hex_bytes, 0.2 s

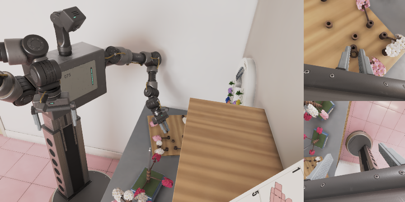R -318 546 665, 0 100 0, -96 0 -28, 110. L 145 1023 1218, 48 74 -47, -70 0 -71, 20. Base. Camera 1086, 2 54 84, 100 -5 0

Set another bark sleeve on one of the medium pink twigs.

8008008008008008000008317FC8CB800800800D99800800800
